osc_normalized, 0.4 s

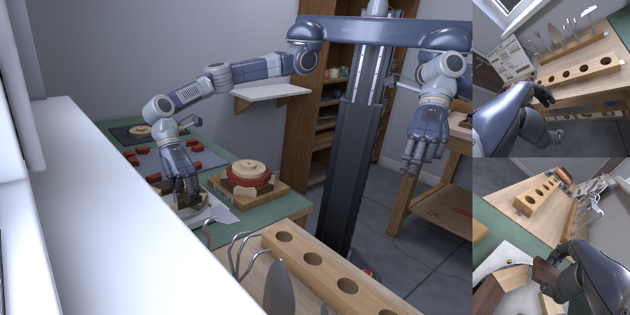R 623 -304 92, 0 0 -100, 41 91 0, 33, tips 15 23 124, 24 72 125, 7 72 125, -10 43 56, -22 42 51. L 409 188 233, 0 0 -100, -100 0 0, 52, tips 15 -14 124, 24 -80 125, 7 -80 125, -10 -40 66, -22 -39 60. Base. Camera 1171 147 533, -79 -44 -42, -50 87 4

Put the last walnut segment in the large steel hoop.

[0.001, 0.002, -0.039, -0.008, -0.001, 0.003, 0.61, 0.000, 0.000, 0.000, 0.000, 0.000, 0.000, 0.000, 0.000, 0.000, 0.000, 0.000, 0.000, 0.000, 0.000, 0.000, 0.000, 0.000, 0.000, 0.000, 0.000, 0.000, -0.07, 0.000, 0.000, 0.000, 0.000, 0.000, 0.000, 0.000, 0.000, 0.000, 0.000, 0.000, 0.000, 0.000, 0.000, 0.000, 0.000, 0.000, 0.000]
